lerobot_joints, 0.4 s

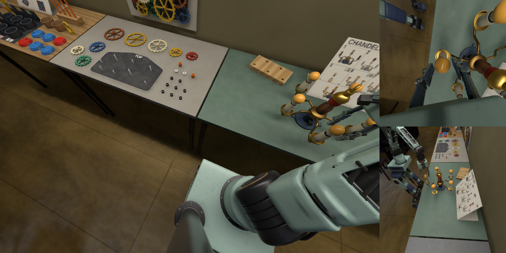R joints 39 26 5 102 -3 53 -150, 428 -276 186, 0 0 -100, 89 47 0, 57. Torso joints 367. Base. Camera -24 161 682, 40 18 -90, 42 -91 0
{"j1.pos": 38.7, "j2.pos": 25.7, "j3.pos": 5.0, "j4.pos": 101.8, "j5.pos": -2.8, "j6.pos": 52.9, "j7.pos": -150.2, "grip.pos": 41, "t1.pos": 367.4, "forward.pos": 0.0, "left.pos": 0.0, "turn_left.pos": 0.0}

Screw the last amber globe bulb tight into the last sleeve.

{"j1.pos": 38.6, "j2.pos": 25.7, "j3.pos": 4.9, "j4.pos": 101.9, "j5.pos": -2.7, "j6.pos": 52.8, "j7.pos": -149.9, "grip.pos": 29, "t1.pos": 367.4, "forward.pos": 0.2, "left.pos": -0.1, "turn_left.pos": 0.0}
